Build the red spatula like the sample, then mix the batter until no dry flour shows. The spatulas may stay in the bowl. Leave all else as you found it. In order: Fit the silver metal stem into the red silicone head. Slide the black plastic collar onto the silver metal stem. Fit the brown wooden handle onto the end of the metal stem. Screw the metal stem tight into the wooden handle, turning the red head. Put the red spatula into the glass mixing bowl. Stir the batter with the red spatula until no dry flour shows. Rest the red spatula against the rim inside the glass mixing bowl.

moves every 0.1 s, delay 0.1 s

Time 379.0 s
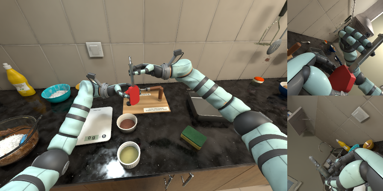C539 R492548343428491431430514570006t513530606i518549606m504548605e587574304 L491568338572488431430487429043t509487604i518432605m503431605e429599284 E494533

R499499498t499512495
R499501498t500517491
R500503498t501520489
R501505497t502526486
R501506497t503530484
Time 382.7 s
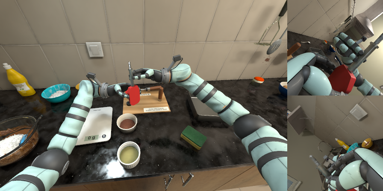C539 R492553342428491431430514570004t514533604i519550605m504549604e588577303 L491568338572488431430487429046t509489604i518431605m503430605e429599284 E494533

hold
Rt501511496i499495498m500494497
Rt501500500i501500500m500499500
Rt500499500i500501500m500501500
Rt500499500i500502500m500501500
Rt500499500i500502500m500502500
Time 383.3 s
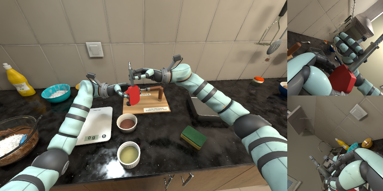C539 R492553342428491431430514570008t513530604i519551605m504550605e588577303 L491568338572488431430487429046t510489604i518431605m503430605e429599284 E494533

Rt500498500i500503500m500503500
Rt500490500i500508500m500509500
Rt500485500i499513500m500514500 L500498499
Rt500483500i499514500m500516501
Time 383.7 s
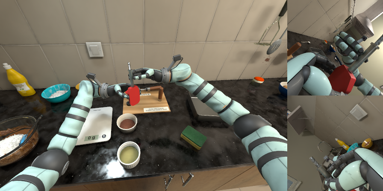C539 R492553342428491431430514570014t513528604i519555605m504554605e588576303 L491568338572488431430487429046t509489604i518431605m503430605e429599284 E494533

Ri499509500m500510501
Rt500493500
hold
hold
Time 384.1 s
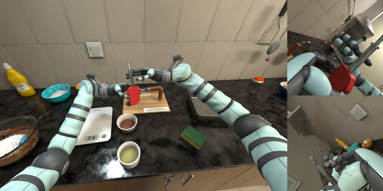C539 R492553342428491431430514570044t513512605i518568606m504568606e588576303 L491568338572488431430487429046t509489604i518431605m503430605e429599284 E494533

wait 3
R500499499
R502499500
R506499503
R510499507501501498500
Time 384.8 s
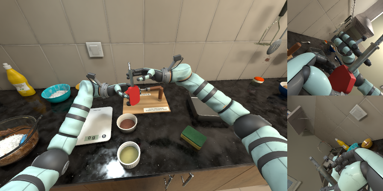C539 R493553343428491431430514570045t513511605i518568606m504568606e588577303 L491568338572488431430487429046t509489604i518431605m503430605e429599284 E494533

R515501510503502494500 L498498500501499501500
R518503512505503489500 L494498502503497503500
R513507513507504485500 L489498504505495506500
R502514513507504484500 L485499506507494509500
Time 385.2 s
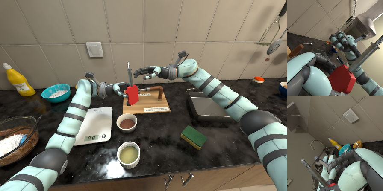C539 R500555348425503434435518574045t513511605i518568606m504568606e591572303 L489569339574493433433487427046t509489604i518431605m503430605e428599284 E494533

R493518512507504483500 L481499507509493510500
R490519511508505483500 L479499509510491511500
R489519511508505483500 L479499510510490512500
R490519511508504483500 L479498509510491513500
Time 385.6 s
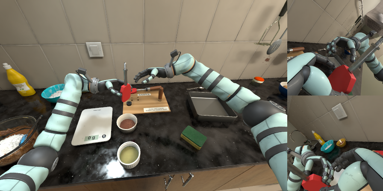C539 R498564354425529440446525580045t513511605i518568606m504569606e590564305 L481570344581514444445487417046t508489604i518431605m503430605e422596284 E494533

R490519511508504484500 L479498509510491513500
R490518511508504484500 L480499510510490512500e491494500
R490518510509503484500 L480499510510490512500
R490518510510502484500 L480498509510491513500
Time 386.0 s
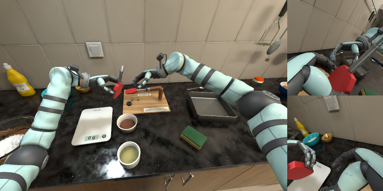C539 R493574361433554449457527586045t513511605i518568606m504569606e584557308 L472571349584537460460491409046t508489604i518431605m503430605e415592284 E494533

R490518510510502484500 L480498509510491513500
R490518509511501485500 L480499509511490512500
R491517509511501485500 L480499509511490512500
R491517509511500485500 L481499509510491512500
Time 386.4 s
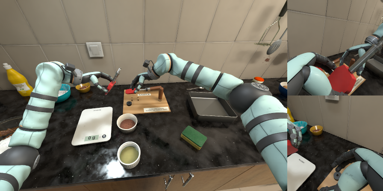C539 R490584366447575460464522591045t513511605i518568606m504569606e577552311 L463572355579558480475500403046t508489604i518431605m503430605e410590283 E494533

R490517509512500485500 L482499509510491513500
R490517509512500485500 L482500509510490513500
R491516508511500486500 L481500509510490512500e499502498
R491517508511499486500 L482500509510491512500
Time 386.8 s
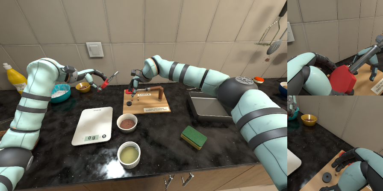C539 R486593371466591475468514594045t513511605i518568606m504569606e567548312 L454573360567574501489511401046t508489604i518431605m503430605e407589281 E494533

R491518509512499485500 L483499509510491513500
R491517509512500485500 L482499510510490513500
R491519508511500486500 L482500509510490512500
R491521507510500487500 L483500509510491512500
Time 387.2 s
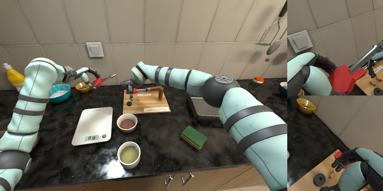C539 R482602377488599491469505595045t513511605i518568606m504569606e555547313 L445574366550584522499525403046t508489604i518431605m503430605e406590280 E494533

R494520505508500490500 L483501509510491513500
R498517501504500495500 L483501510511490513500
R501512499 L484500509510490512500
R502505499 L486500508509492511500
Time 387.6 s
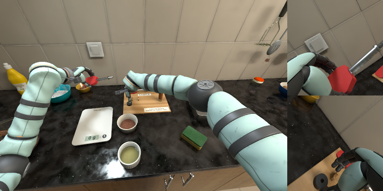C539 R480610379500600499470501595045t513511605i518568606m504569606e545550312 L436575371528587541507541409046t508489604i518431605m503430605e405593278 E494533

L488500507508493509500
L491499505506494507500
L495499502503497504500
L499499500501499502500
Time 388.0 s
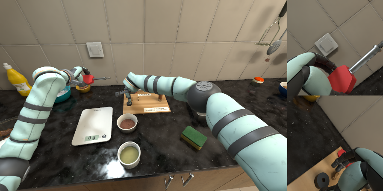C539 R480611379500600500470500595045t513511605i518568606m504569606e545552312 L430576375513585552510551414046t508489604i518431605m503430605e405594277 E494533

hold
hold
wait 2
R502498498
L502498499
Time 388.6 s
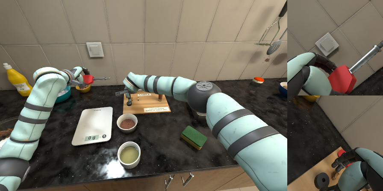C539 R480611379500600500470500595045t513511605i518568606m504569606e545551312 L430576375512585552509551415046t508489604i518431605m503430605e405595277 E494533

R502498498
hold
hold
hold
R501501499
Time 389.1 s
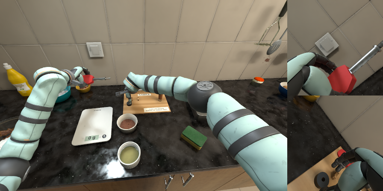C539 R481611379500600500470500595045t513511605i518568606m504569606e545551312 L430576375512585552509551415046t508489604i518431605m503430605e405595277 E494533

R501504499
R501508498
R502511498
R502510499
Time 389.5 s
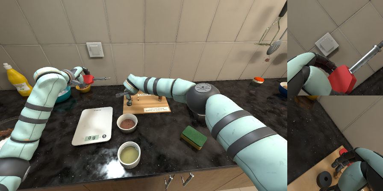C539 R480615379500600500470500595045t513511605i518568606m504569606e545553312 L430576375512585552509551415046t508489604i518431605m503430605e405595277 E494533

R501507499
R501504498
R501502498
hold
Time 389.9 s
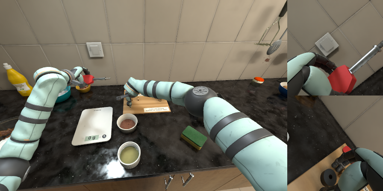C539 R481618380500600500470500595045t513511605i518568606m504569606e544555311 L430576375512585552509551415046t508489604i518431605m503430605e405595277 E494533

R502499498
hold
hold
Rt501508500i500494500m500494500
Rt501512500
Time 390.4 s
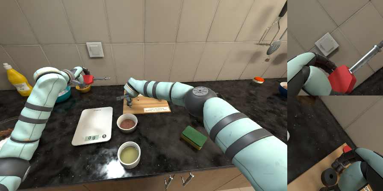C539 R481618380500600500470500595045t513511605i518568606m504569606e544556311 L430576375512585552509551415046t508489604i518431605m503430605e405595277 E494533

Rt501512500i500494500m499494500
Ri500494500m499494500
Ri500494500m500494500
Rt501506499m500493499
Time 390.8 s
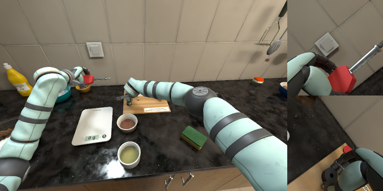C539 R481618380500600500470500595028t514521605i518563606m503561606e544556311 L430576375512585552509551415046t508489604i518431605m503430605e405595277 E494533

Rt501509498i501494500m500493499
Rt501511498i501494500m500493499
Rt500513498m501493499
Rt499514497m501492498
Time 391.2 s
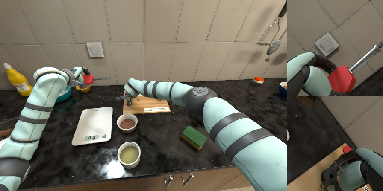C539 R481618380500600500470500595026t515521605i519560607m503558606e544556311 L430576375512585552509551415046t508489604i518431605m503430605e405595277 E494533

Rm501491497
hold
hold
R501496498
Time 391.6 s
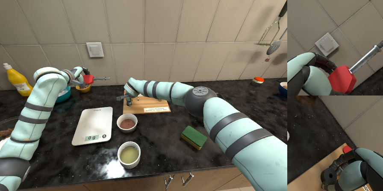C539 R481618380500600500470500595025t514521605i519560607m504557606e544556311 L430576375512585552509551415046t508489604i518431605m503430605e405595277 E494533

R501493498
R502486499499501505500
R503480499498503510500
R504478499498504513500
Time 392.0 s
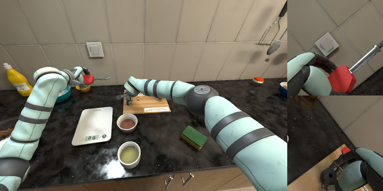C539 R481616379497600499470500595025t514521605i519560607m504557606e546554312 L430576375512585552509551415046t508489604i518431605m503430605e405594277 E494533

R504478499497504516500
R504479499496505517500
R503480499496505517500
R502480498496505518500
